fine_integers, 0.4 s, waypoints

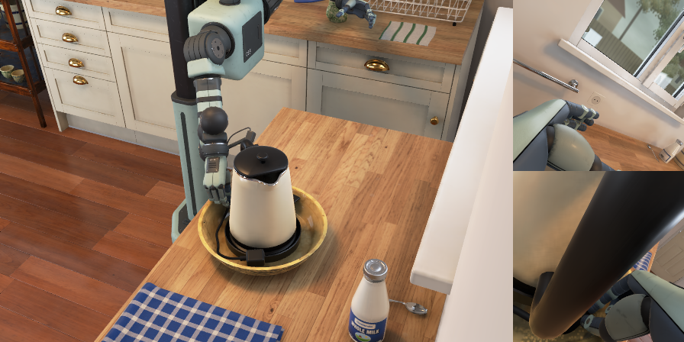R 357 -636 45, 25 2 -97, 19 -98 3, 0, tips 13 31 104, 14 48 105, 5 37 62, -8 34 56. L 451 52 268, 11 -99 -10, -99 -11 5, 81, tips 13 10 103, 18 -89 104, 3 -89 105, -11 -90 102. Camera 893 -1556 951, -35 71 -61, 91 42 -3
35674,-63587,4498,30996,2955,3902,0,1255,3100,10425,1351,4833,10507,545,3667,6228,-831,3359,5554,45081,5160,26843,13883,-11859,12010,8060,1262,1028,10332,1775,-8898,10428,333,-8946,10526,-1057,-9014,10208

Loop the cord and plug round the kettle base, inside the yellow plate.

34768,-62831,8911,30459,1720,5982,41,1265,2940,10442,1347,4857,10510,469,3662,6289,-831,3335,5578,45083,5146,26849,13876,-11862,12017,8060,1261,1028,10332,1776,-8898,10428,333,-8947,10526,-1057,-9014,10208
